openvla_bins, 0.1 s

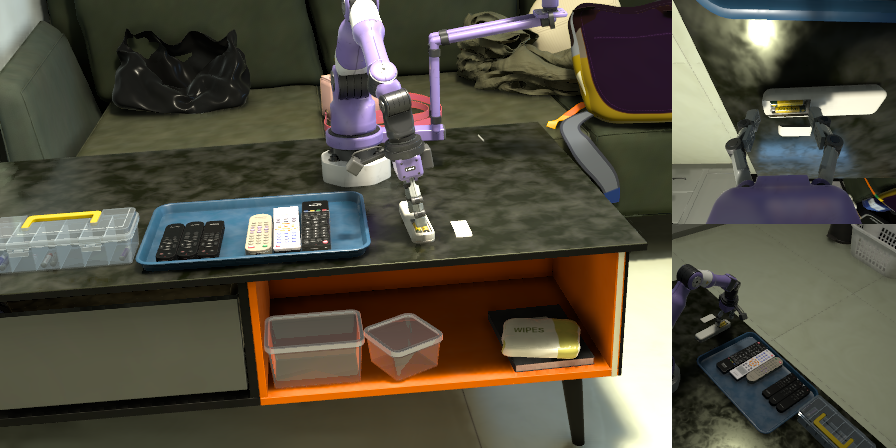R 143 -18 1647, 21 90 39, -10 -38 92, 59. Camera 675, -6 -92 -39

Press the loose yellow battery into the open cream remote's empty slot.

128 129 128 128 128 128 60
